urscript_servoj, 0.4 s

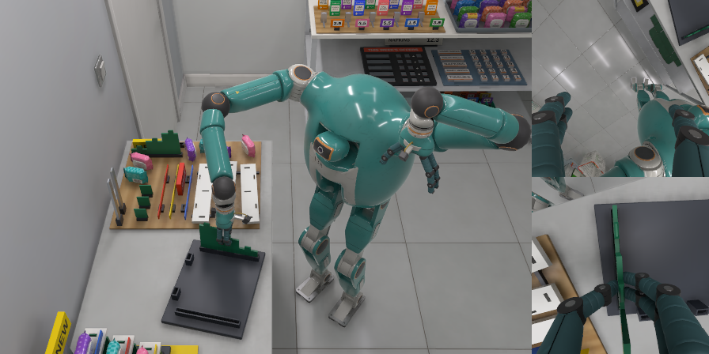R joints 96 45 -94 81 98 -69 27, 533 -128 109, 6 2 -100, 89 46 6, 0, tips 0 -8 144, 12 8 146, -12 8 146. L joints 168 90 -119 101 -45 115 -48, 278 324 522, 0 0 -100, 0 -100 0, 126, tips 0 75 145, 12 -74 147, -12 -74 147. Torso joints 487. Base. Camera 1254 683 1543, -52 -45 -73, -65 76 -1
servoj([1.6753, 0.7786, -1.6371, 1.4093, 1.7156, -1.2078, 0.4661]) # right
rq_move(255) # right
set_thumb([0.000, -0.008, 0.144]) # right
set_index([0.012, 0.008, 0.146]) # right
set_middle([-0.012, 0.008, 0.146]) # right
servoj([2.9351, 1.5703, -2.0686, 1.7597, -0.7874, 2.0048, -0.8350]) # left
rq_move(0) # left
set_thumb([0.000, 0.075, 0.145]) # left
set_index([0.012, -0.074, 0.147]) # left
set_middle([-0.012, -0.074, 0.147]) # left
set_torso([0.487])
set_base([0.000, 0.000, 0.0000])

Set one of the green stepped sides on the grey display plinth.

servoj([1.6411, 0.7631, -1.6464, 1.3897, 1.6900, -1.1831, 0.4624]) # right
set_thumb([0.000, 0.018, 0.128]) # right
set_index([0.012, -0.013, 0.134]) # right
set_middle([-0.012, -0.015, 0.134]) # right
servoj([2.9365, 1.5671, -2.0672, 1.7555, -0.7874, 2.0057, -0.8356]) # left
set_base([0.000, 0.000, -0.0004])
